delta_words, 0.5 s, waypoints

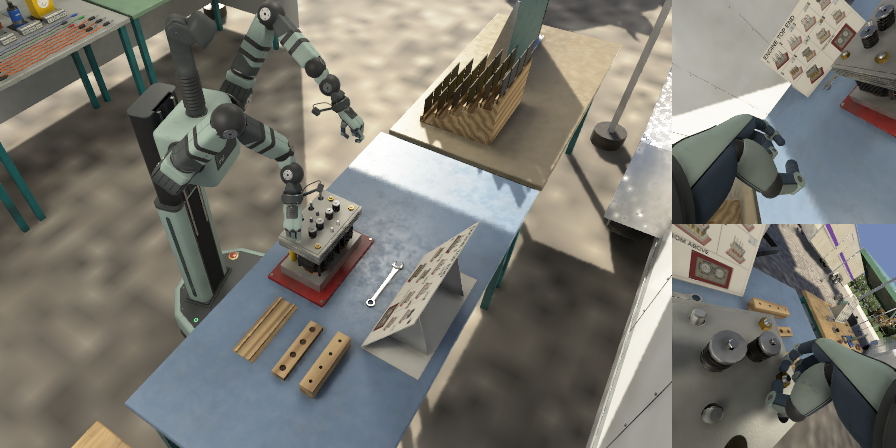R -136 1235 1077, -1 100 1, -2 1 -100, 5, tips 15 26 90, 18 51 91, 5 37 58, -8 34 51. L 38 1147 1437, 0 100 0, -82 1 57, 14, tips 14 -21 90, 14 -59 91, 5 -36 62, -8 -34 56. Base. Camera 1428, -1 74 68, 100 1 0

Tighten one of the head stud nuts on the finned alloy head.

R right 1 down 1 cw 13 close 5t502516492i500485492m500500496r500500497 L right 1 close 1t500500500i500501500m500500500r500500500 B500500500
